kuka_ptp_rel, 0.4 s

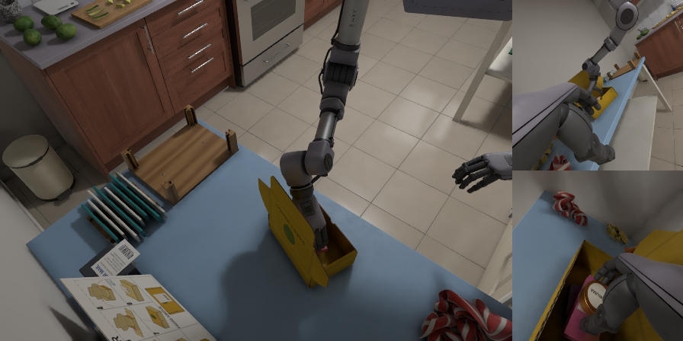R joints -1 3 86 31 -54 -45, 453 -224 58, 4 3 -100, 82 57 5, 69, tips 15 4 124, 24 89 125, 5 89 125, -15 89 122, -37 88 109. L joints -34 22 125 77 -61 -75, 241 158 174, 15 -40 -91, -31 85 -42, 68, tips 15 -5 124, 24 -88 126, 5 -88 126, -15 -89 122, -37 -88 109. Torso joints 736. Base. Camera 954 -185 963, -59 -23 -78, -30 95 -6

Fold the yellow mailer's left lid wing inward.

R: PTP_REL {A1 -0.99, A2 0.15, A3 5.29, A4 -1.36, A5 -3.69, A6 2.67}
R: GRIP(71.1)
R: SET_thumb({thumb_x -0.1, thumb_y -1.1, thumb_z 0.0})
R: SET_index({index_x -0.4, index_y 1.7, index_z 0.0})
R: SET_ring({ring_x -0.1, ring_y 1.3, ring_z 0.0})
R: SET_little({little_x 0.3, little_y 0.7, little_z -1.4})
